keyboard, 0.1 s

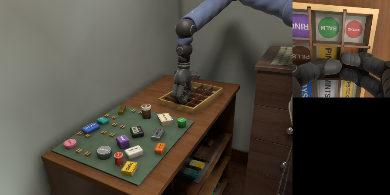R 150 565 1206, -3 100 -4, -65 -5 -76, 0, tips 0 -11 158, 15 10 160, -15 10 160. Camera 597, -3 40 91, 100 7 0

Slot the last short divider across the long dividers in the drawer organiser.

> z10 thumb 0 -5 0 index 0 5 0 middle 0 5 0
